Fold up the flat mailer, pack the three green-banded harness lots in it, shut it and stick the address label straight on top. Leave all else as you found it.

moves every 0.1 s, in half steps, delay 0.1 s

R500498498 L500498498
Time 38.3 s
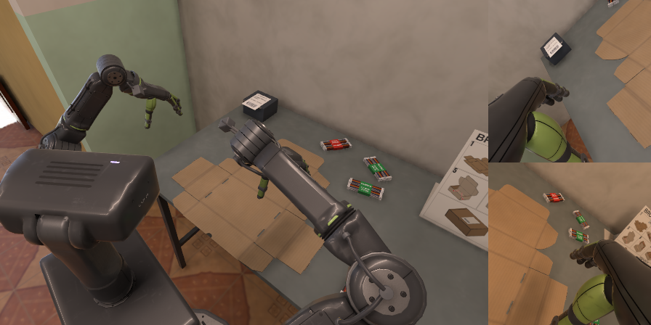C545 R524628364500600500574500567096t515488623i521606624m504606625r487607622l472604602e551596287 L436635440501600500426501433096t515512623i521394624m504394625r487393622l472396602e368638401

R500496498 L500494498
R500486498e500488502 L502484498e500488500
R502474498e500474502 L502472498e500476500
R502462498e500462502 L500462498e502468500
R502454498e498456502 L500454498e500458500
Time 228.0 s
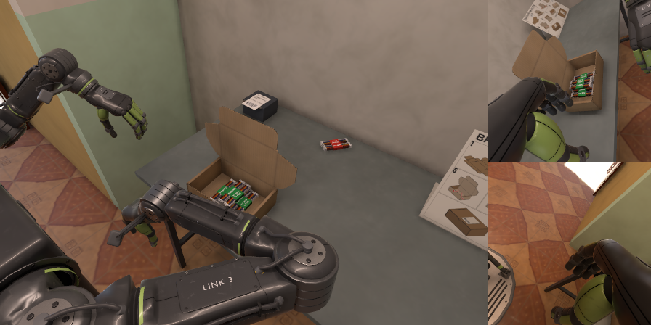C545 R440657344498600498419500559056t515511625i521582626m504582626r487583622l473585609e527601295 L420622403509600499401509512062t515492625i521415626m504415625r487414622l473412609e334621405

hold
hold
hold
hold
hold
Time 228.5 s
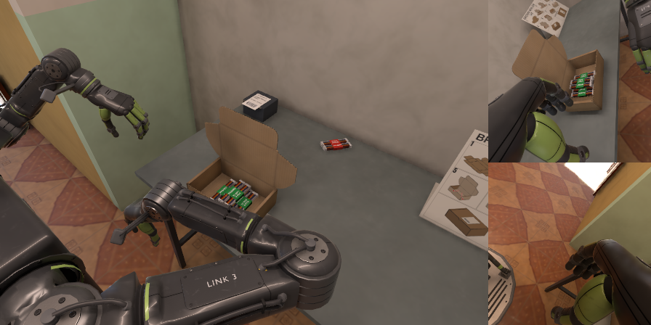C545 R440657345498600497419500559056t515511625i521582626m504582626r487583622l473585609e527601295 L421622403509600499401509512062t515492625i521415626m504415625r487414622l473412609e333621405

hold
R540480525504500504500t500501500m500499500r500498500l500497500 L526448502502492506500t500499500m500501500r500501500l500501500
R578462552507500511500t500509499i500496499m500497499r500495500l500495500 L552402506501482510500t501494500i500503500m500502500r500502500l500502500
R601458562511500515500t500505500i500496500m500495500 L572396506501476510500t500496500i500502500m500501500
R602468556513500517500t500505500m500498500r500495500l500496500 L578420506501474508500t501489499i500506499m500504499r500502500l500502500
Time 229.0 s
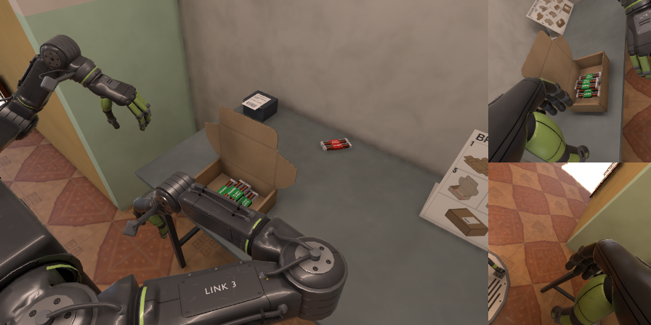C545 R451652352493600501419494559050t515516624i521580625m504581625r487580622l473581609e529599286 L428609405505600499400505503058t515489625i521416626m504416625r487415622l473414609e351612412

R604482554515500519500t501518497i499490499m500494499 L581448510502472504500t500497500i500502500m500502500
R608492553516500521500t500504500i500495500m500495500r500496500l500496500 L587472513502468500500t500501500m500501500r500502500l500502500
R620500552520500524500i500496500 L599488514502464498500m500501500
R630502550522500526500t500500501i500498500m500499500r500495500l500495500 L609492515502460496500t500502500i500501500m500502500r500502500l500502500
R635504541524502530500t500499500i500497500m500497500e492546497 L617494517502458496500r500502500
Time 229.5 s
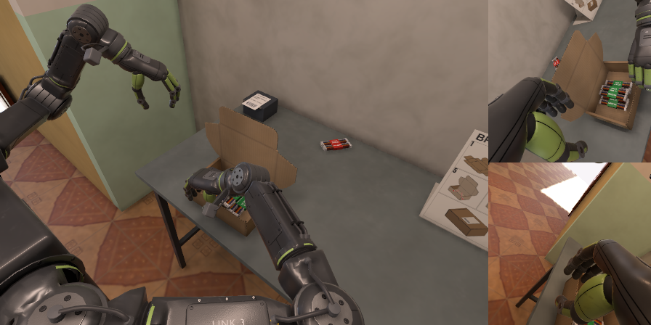C545 R477648366476596514423473557035t515524624i521573625m504574625r487575622l473576609e530607277 L449600408501600500403501478052t515486625i521419625m504418625r487418622l473416609e371603414

R630504530526502530500t501508499i500496500r500495500l500495500 L619494517502458496500m499500500r500502500l500502500
R613504511526502530500t500501500m500496500l500497500 L617496517502460496500t500494500i500503500m500501500r500502500
R589508487526500530500t500505500i500498500m500499500r500496500l500496500e482558505 L613500515507460492500t499500500i500501500m500500501r500502500l500502500
R573538460526500530500t501517495i500490498m500495499e472580496 L611516515520460475500t500493499i500504500m500503500
R557570442524500530500t499501500i500497500m500496500r500498500e462592495 L604534510533462460500t500499500i500502500m500503500r500502500l500502500
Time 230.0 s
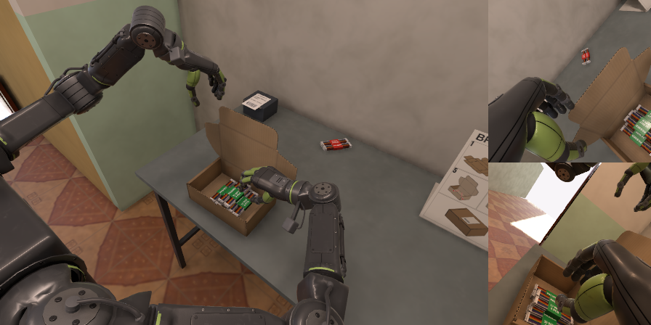C545 R512650371449578537438437546026t516528624i521568625m504570625r487568622l472570609e525625276 L484599413505600505421507440048t515484625i521421625m504420626r487421622l473419609e400594406

R523574460514500521500m500496500l500499500e461576505 L572552506531474462500t500494499i500503499m500502499
R493560487505500508500t500498501i500501500m501500500r500499500l500499500e471552516 L540560501522486472500t500501500i500502500m500503500r500503500l499502500
R475542510t500496501i500501500m500501500 L512566503511494485500t500496500i500502500m500501500
R475532514t501503500i500498500m500499500 L500566502t500499500i500503500m500504500r500504500l500504500
R483526509500500500500t501508498i500495499m500497499 L496558498t500494500i500503500m500502500
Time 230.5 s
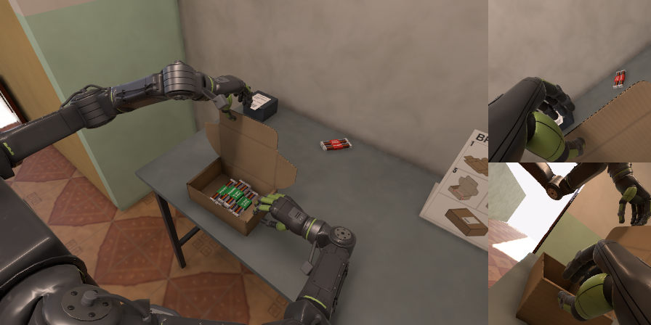C545 R515665365440567544446425540019t515532623i521564625m504567625r487566622l472568609e519637277 L499612416524593527437536431041t515480624i521425625m504424625r488424622l472422609e403605404

R492526503t501512496i500493498m500496499 L498548494502500498500t501484497i500508499m500505499r500505500l500505500
R496524500t499495501i500502501m500500501 L498544496t500498500i500501500m500501500
R496528500i500503501 L496540498502500496500t501489497i500507499m500505499r500505500l500505500e488522501
R494526500 L496534500504500494500t499505502i500502501m500504501
Rt500496501 L496528502504500496500
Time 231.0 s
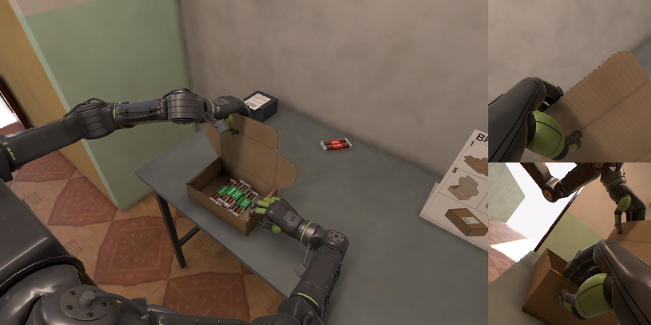C545 R514670367439565546447424538021t515532623i521568626m504568626r487567622l472568609e517640280 L499625415526592529438539432026t516470623i521431625m504428625r488430622l472428609e400613404

Ri500496500m500495500 L498516502502500498500t500498500i500501500m501500500r500503500l500503500
Rm500494499r500497499 L498504502t500502500i500499500m500501500r500501500l500501500
Ri500494499m500493499 Li500499500
Rr501496499 Lr500499500l500499500
Ri499493499m500492499
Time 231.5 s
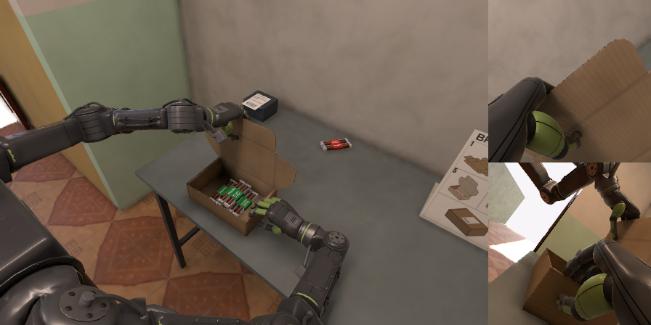C545 R514670367439565546447424538026t515528624i521569626m504569626r487568622l472568609e517640281 L499629415528591531439542433024t515472624i521433625m504432625r488433622l473431609e399616404

Ri499493499m500492499
Ri499492499m500491499r500496499 L498498502
L498500504
Ri500492499m500491498
Ri500492499
Ri500491498m501491498r500497499
Rm501491498
L492500493506500494500t500497500i500502500m500501500r500502500l500502500
